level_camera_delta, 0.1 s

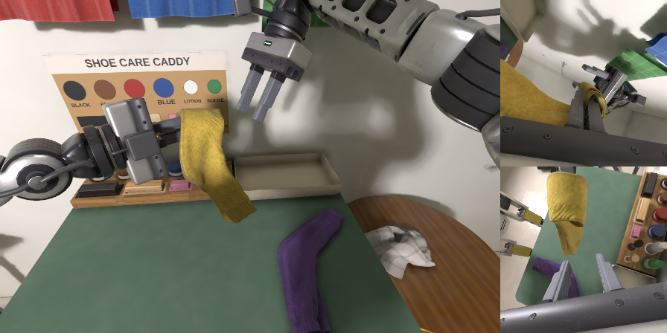R 2 173 412, -41 87 -29, -58 0 81, 40. L -82 171 353, 81 0 58, -16 -96 22, 4. Base. Head -8 36. Camera 1265, 0 59 81, 100 0 0

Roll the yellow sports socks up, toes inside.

R500499500 L500499500472500480500 B500500500 E500500
